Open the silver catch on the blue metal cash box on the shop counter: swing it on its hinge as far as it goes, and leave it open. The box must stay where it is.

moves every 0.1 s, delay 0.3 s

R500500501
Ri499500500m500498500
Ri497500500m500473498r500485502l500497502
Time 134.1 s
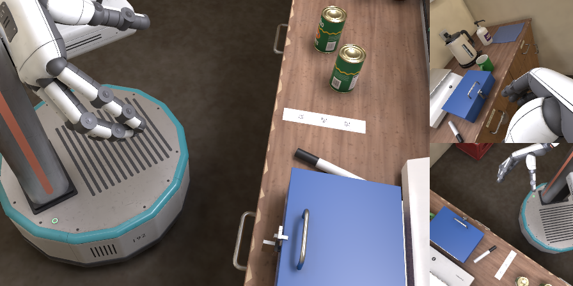C554 R476609360580558516500526403136t521485675i530648677m506649678r482650673l460647646e417528478

R501499501i494500500m501437479r501441491l502469509
Ri493500499m502422446r502416458l509424494
Rm503444439r503429424l511413455
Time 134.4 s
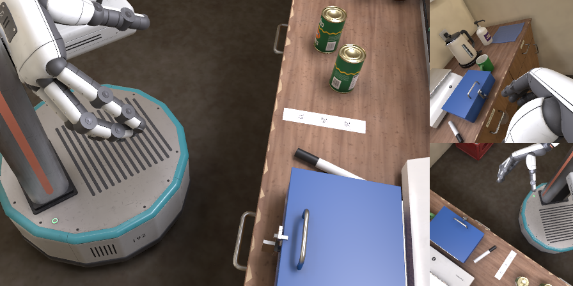C554 R476609360580558516500526403136t521485675i529648677m506642678r482647673l460647646e417528478

Rm502476456r501467433l506445432
Rm501495483r501494464l502484451
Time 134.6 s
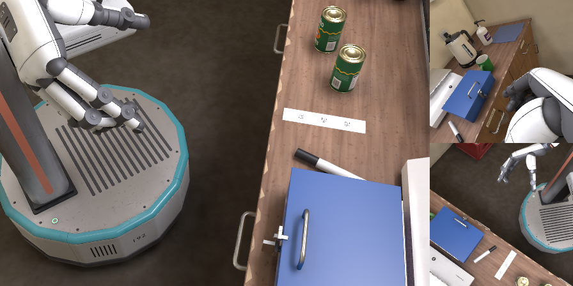C554 R476609360580558516500526403110t521484675i524647677m507585655r483590662l464610655e417528478

Rm500498491l501501481
Ri499501500m500500493r501500498l501501494
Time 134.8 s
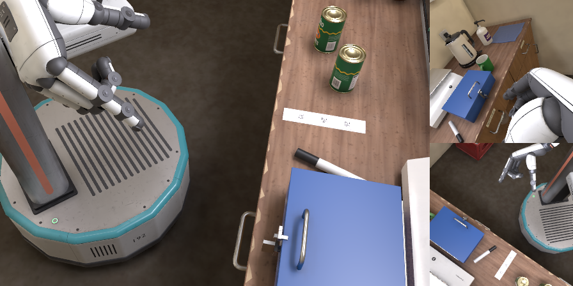C554 R476608360580558516500526403097t521484675i522643678m508563616r485557604l470553608e417528478

R502502498500500502500t500506501i499496500r501500499l501501495
R504504495500501505500t500511501i500490500l500501496
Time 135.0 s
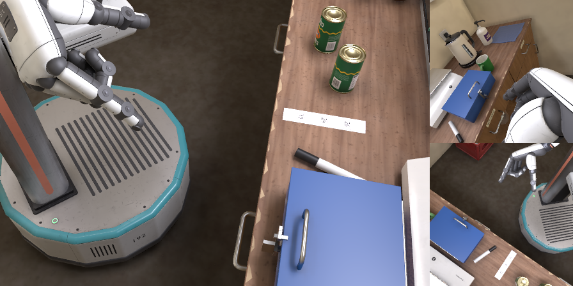C554 R476608360580558516500526403097t521484675i522643678m509562612r485557595l469554590e417528478

R507507491500503508500t500513501i500488500
R510510488500504510500t500513500i500489500
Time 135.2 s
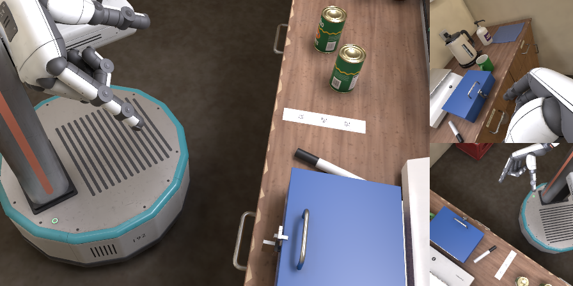C554 R476609360579559516500526403097t521484675i521644678m509562606r486557595l470555587e417528478

R511513484498505511500t500512500i500488500
R512514482497506511500t500513500i500488500
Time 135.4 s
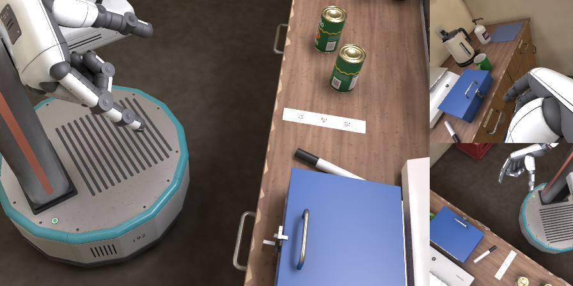C554 R477610358577562515498526404084t522493676i521635678m509562605r486557594l470555585e417528477

R512516481496506510500t500513500i500489500
R513517479495506509500t500512500i500488500
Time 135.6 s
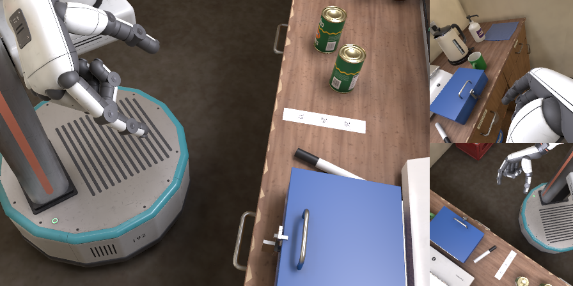C554 R479614353571570512491525404070t522503676i521627678m509562605r486557594l470555585e417527474

R513519478493506507500t500511500i500488500
R513519479492506506500t500510500i500488500
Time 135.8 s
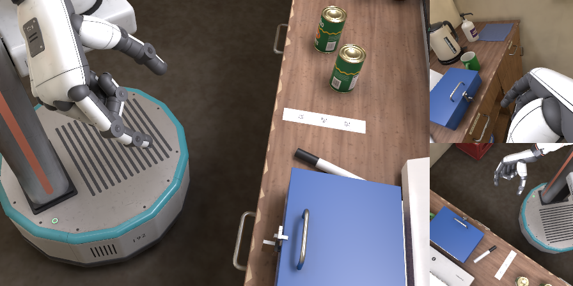C554 R482618349566575507485522404058t522511677i521619678m509562605r486557594l470555585e417527470

R513520479492506504500t500510500i500488500
R513520479492505502500t500509500i500495500
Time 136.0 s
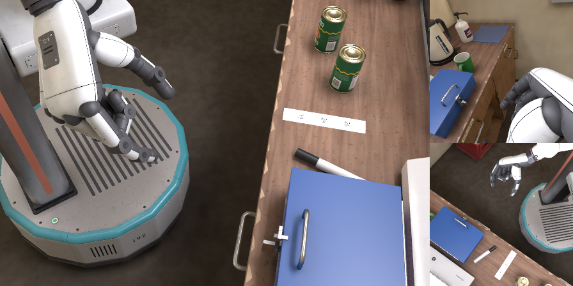C554 R484621345562578503482519404050t522516677i521613678m509562605r486557594l470555585e418527468

R512521479492504500500t500510500i500494500
R511521479492503499500t500501500i500495499r500500499
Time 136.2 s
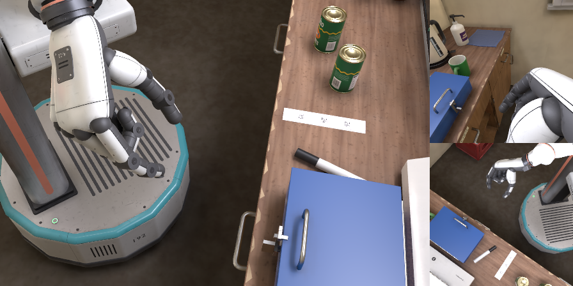C554 R487626338559581495476511404038t522524677i522604678m509562605r486557594l470555585e421528461

R511520480492502497500t500508498i501486497m500500497r500501497l501501497
R510519483493501495500t500503500i500499500m500500501r499500500l501500500
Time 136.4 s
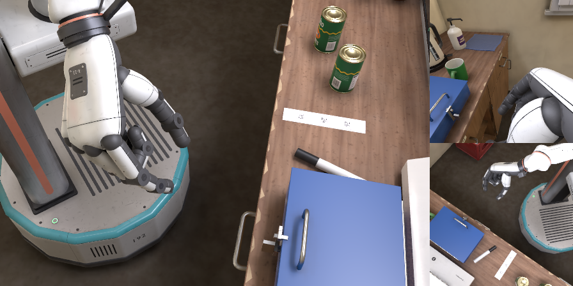C554 R490631333558581489474506404031t522529677i522602678m509562605r486557594l470555585e423529456

R509518485494500493500t500506499i500496499m500501500r499500500l500500499
R510518485495498491500t500498501i499506501m500500502r500500502l500499501
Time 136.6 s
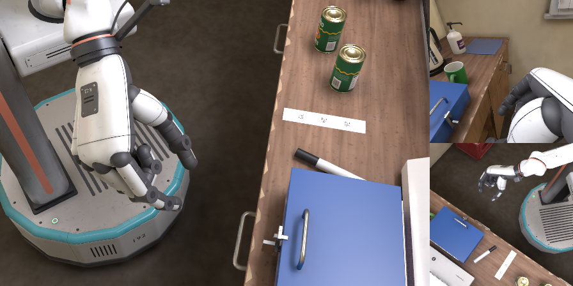C554 R493635328559579484473501404026t522531676i522596677m509562604r486557593l470556584e426530450

R511517485497497489500t500501500i500499500
R510514489498496490500t500506499i500494499m500500497r500501497l501501498
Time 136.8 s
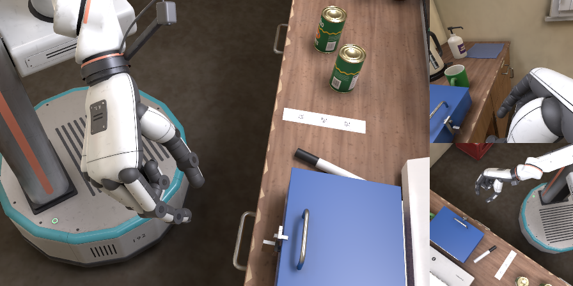C554 R495638325562577481472499404022t522535676i522595677m509561604r486557593l470556584e427531447

R508511494499497491500t500500501i500502501m500500501r500500501l501500500
R506507497500498493500t500498501i499504501m500500501r500500501l500500501
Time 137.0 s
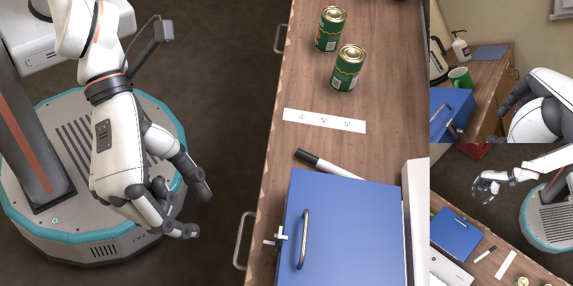C554 R498642322567572481475497403023t522535676i522596677m509562605r486557593l470555584e429533441

R504504499500498495500
R501501500
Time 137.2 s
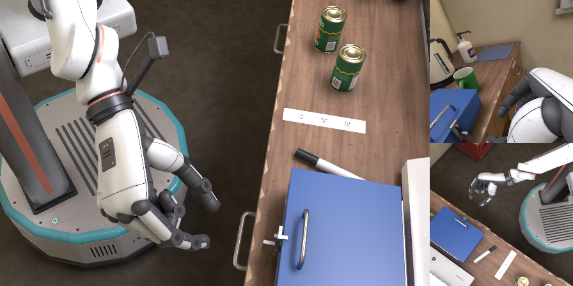C554 R501644320573567482478498402018t522538676i522593677m509562603r486558592l470556583e431535435

R499501501500500499500
hold
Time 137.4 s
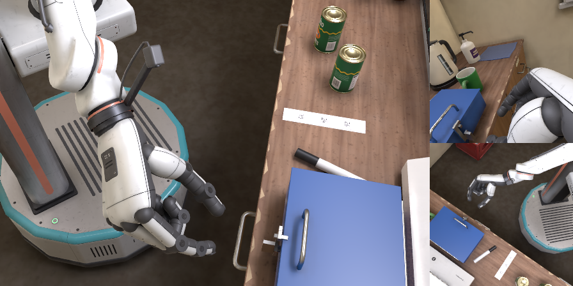C554 R502646319577562484480500402024t522535677i522598678m509561605r486557594l470555585e432537431

R500499501
R503500501t500504500i500497500
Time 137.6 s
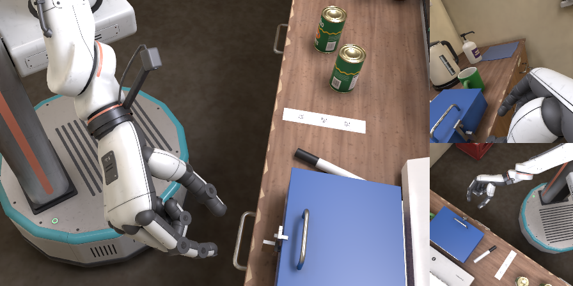C554 R502646319577562484480500402024t522534677i522599678m509561605r486557594l469555585e432538431

R514507501t500510500i500491500
R527515501t500505500i500494500
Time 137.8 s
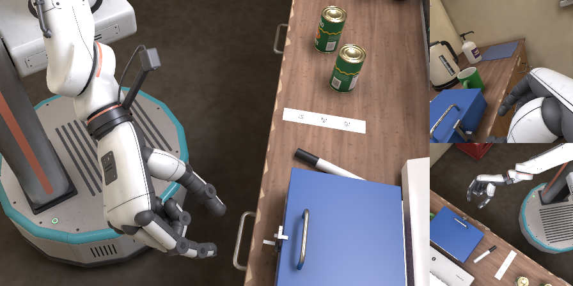C554 R502646319577562484480500402024t522534677i522599678m509561605r486557594l469555585e432538431

R534519500t500508498i500492498m500500499r500500498l501500499
R532518499t500501500i500497500m500501500r500500499l501500500
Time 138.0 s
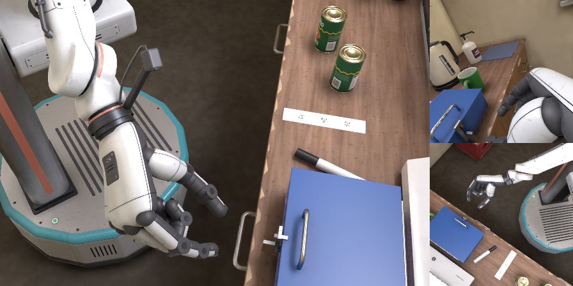C554 R505647319577562484480500402019t522538677i522596678m509561605r486557594l469555585e433538429

R525514499t500503500i500496500
R518510499m500500501r500500501
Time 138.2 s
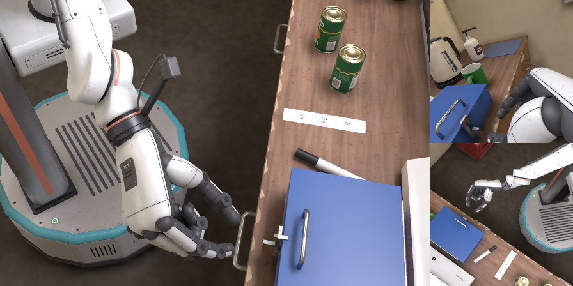C554 R512652319577562485480500402013t522542677i522591678m509561605r486557594l470555585e437541426

R511505499t499504500i500495500
R506503500t499504500
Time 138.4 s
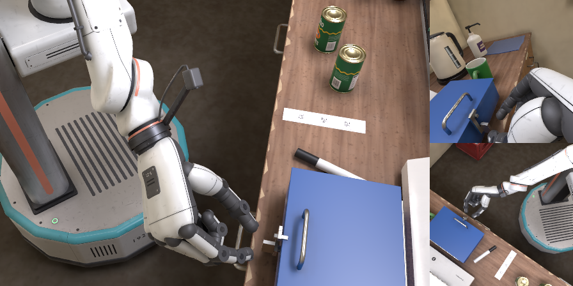C554 R518656318577562485480500402011t522543676i522589678m509562605r486557593l470555585e441544424

R503500500t500506498i501493498m500500499r500500499l500500499
Rt500501500i500499500m499500500r499500500l500500499
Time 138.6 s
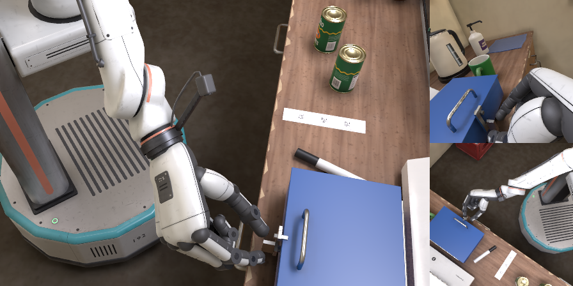C554 R520657318577562485480500402009t522544677i522588678m509562605r486557594l470555585e442545423

Rt501503499i501496499m500500499r500500499
Rt501507498i501492498m500500496r500500496l500501497
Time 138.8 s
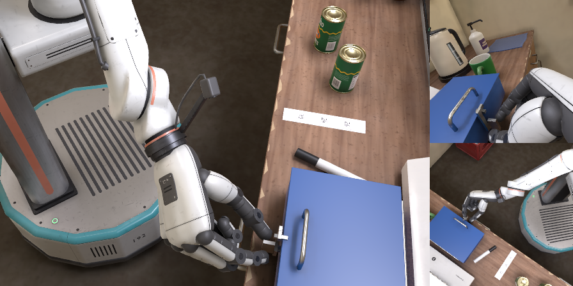C554 R522657317577562484480500402003t521548676i522584678m509562605r486557594l470555585e443546422

R500499501t500502501i500498501m500500501r500500501l500500501
Ri499502501m500500502
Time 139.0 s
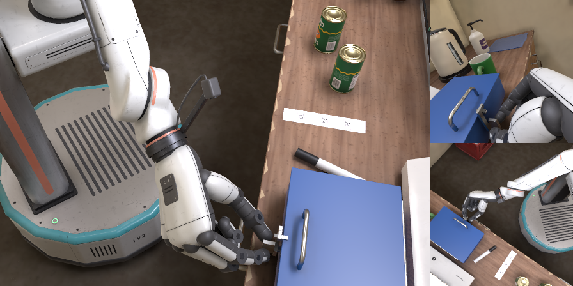C554 R522657317577562484480500402002t521549676i523583678m509562605r486557593l470555584e443546422

Rt500498501i500501500m500500502r500500502l501500502
Rt501512496i502487495m500500497r500500497l501501498
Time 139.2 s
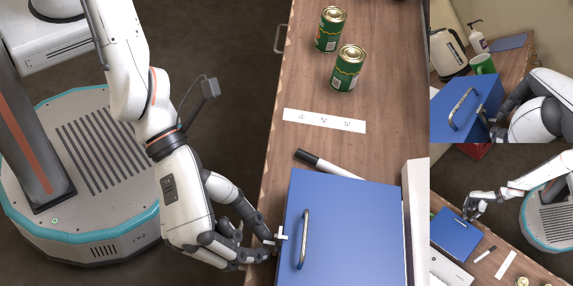C554 R522657317577562484480500402000t522553675i523579677m509562603r486557591l469556583e443546422

Rt502522492i504478492m500499495r500500496l501501496
Rt499499501i499504501m500500501r500500501l500500501
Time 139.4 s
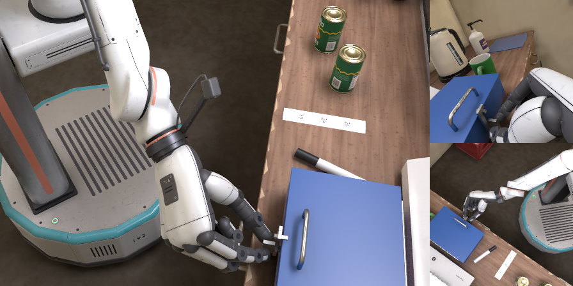C554 R522657317577562484480500402000t522551677i523580678m509562606r486557594l469555585e443546422

Rt500505499i501497499m500500501r500500501l500499501
Rt501514495i502487495m500501497r500501497l500500498
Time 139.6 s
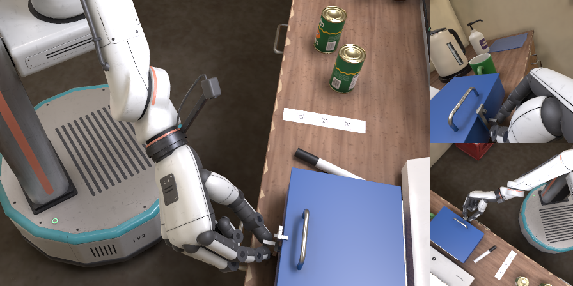C554 R522657317577562484480500402000t522555675i523577677m509562603r486557591l470556582e443546422

Rt502522491i504478491m500500495r500500496l501501496
Rm500500495r500500496
Rt502521492i504479491m500500496r500500496l501501497
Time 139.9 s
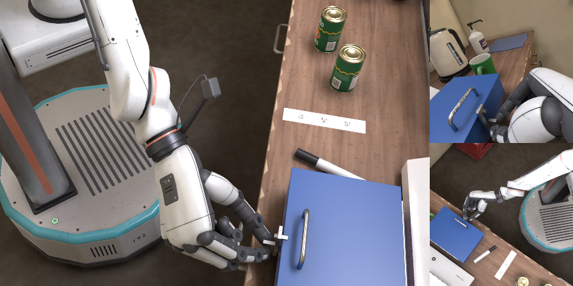C554 R522657317577562484480500402000t522555676i523579677m509562604r486557593l470556584e443546422

Rm500500496l501501497
Rm500500496r500501496l500501497
